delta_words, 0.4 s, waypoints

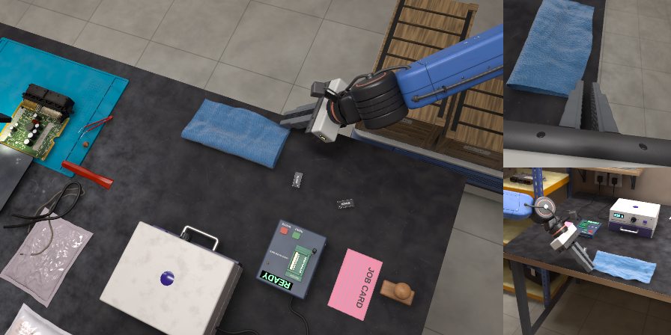R -24 892 455, -64 72 26, 38 0 92, 14. Camera 1694, -12 93 35, 99 13 0

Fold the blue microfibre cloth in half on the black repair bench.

R right 26 up 19 away 12 tipaway 0 open 40
